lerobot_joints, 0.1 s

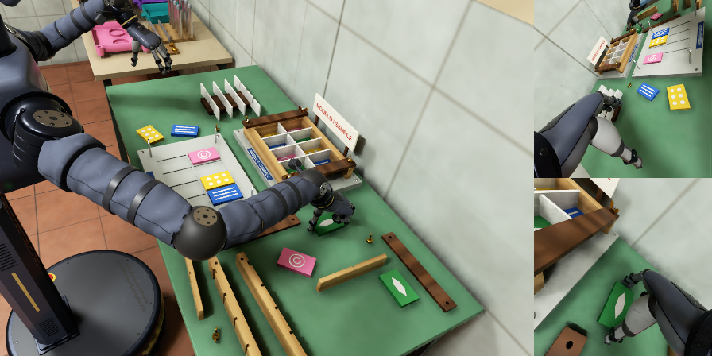R joints 66 63 -77 74 67 -44 27, 631 -479 17, 0 0 -100, 99 -15 0, 96, tips 15 -10 124, 24 103 125, 6 103 125, -10 40 66, -22 39 60. L joints 35 58 -14 117 87 -87 -16, 460 270 173, 0 0 -100, -58 82 0, 96, tips 15 12 123, 21 -106 124, 4 -106 125, -13 -107 122, -28 -104 102. Torso joints 658. Base. Camera 37 -884 801, 48 55 -68, 80 -59 9
{"right_j1.pos": 66.2, "right_j2.pos": 63.3, "right_j3.pos": -77.4, "right_j4.pos": 73.6, "right_j5.pos": 66.5, "right_j6.pos": -44.4, "right_j7.pos": 26.7, "right_grip.pos": 100, "right_thumb_x.pos": 15.0, "right_thumb_y.pos": -9.6, "right_thumb_z.pos": 123.6, "right_index_x.pos": 23.6, "right_index_y.pos": 103.3, "right_index_z.pos": 124.9, "right_middle_x.pos": 6.4, "right_middle_y.pos": 103.3, "right_middle_z.pos": 125.3, "right_ring_x.pos": -10.2, "right_ring_y.pos": 40.0, "right_ring_z.pos": 66.1, "right_little_x.pos": -21.6, "right_little_y.pos": 39.5, "right_little_z.pos": 59.6, "left_j1.pos": 34.7, "left_j2.pos": 58.3, "left_j3.pos": -13.5, "left_j4.pos": 116.9, "left_j5.pos": 86.7, "left_j6.pos": -87.2, "left_j7.pos": -15.8, "left_grip.pos": 100, "left_thumb_x.pos": 15.0, "left_thumb_y.pos": 12.0, "left_thumb_z.pos": 123.1, "left_index_x.pos": 21.1, "left_index_y.pos": -105.7, "left_index_z.pos": 124.2, "left_middle_x.pos": 4.0, "left_middle_y.pos": -106.2, "left_middle_z.pos": 125.3, "left_ring_x.pos": -12.5, "left_ring_y.pos": -106.9, "left_ring_z.pos": 121.5, "left_little_x.pos": -28.1, "left_little_y.pos": -104.4, "left_little_z.pos": 102.2, "t1.pos": 658.2, "forward.pos": 0.0, "left.pos": 0.0, "turn_left.pos": 0.0}

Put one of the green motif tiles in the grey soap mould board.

{"right_j1.pos": 66.2, "right_j2.pos": 63.3, "right_j3.pos": -77.4, "right_j4.pos": 73.6, "right_j5.pos": 66.5, "right_j6.pos": -44.4, "right_j7.pos": 26.8, "right_grip.pos": 94, "right_thumb_x.pos": 15.0, "right_thumb_y.pos": -2.6, "right_thumb_z.pos": 124.6, "right_index_x.pos": 23.6, "right_index_y.pos": 97.3, "right_index_z.pos": 125.9, "right_middle_x.pos": 6.4, "right_middle_y.pos": 99.3, "right_middle_z.pos": 125.3, "right_ring_x.pos": -10.3, "right_ring_y.pos": 40.1, "right_ring_z.pos": 65.3, "right_little_x.pos": -21.3, "right_little_y.pos": 39.5, "right_little_z.pos": 59.8, "left_j1.pos": 34.7, "left_j2.pos": 58.3, "left_j3.pos": -13.5, "left_j4.pos": 116.9, "left_j5.pos": 86.7, "left_j6.pos": -87.2, "left_j7.pos": -15.8, "left_grip.pos": 100, "left_thumb_x.pos": 15.0, "left_thumb_y.pos": 12.0, "left_thumb_z.pos": 123.1, "left_index_x.pos": 21.1, "left_index_y.pos": -105.6, "left_index_z.pos": 124.2, "left_middle_x.pos": 4.0, "left_middle_y.pos": -106.2, "left_middle_z.pos": 125.3, "left_ring_x.pos": -12.6, "left_ring_y.pos": -106.9, "left_ring_z.pos": 121.5, "left_little_x.pos": -28.1, "left_little_y.pos": -104.4, "left_little_z.pos": 102.2, "t1.pos": 658.2, "forward.pos": 0.0, "left.pos": 0.0, "turn_left.pos": 0.0}
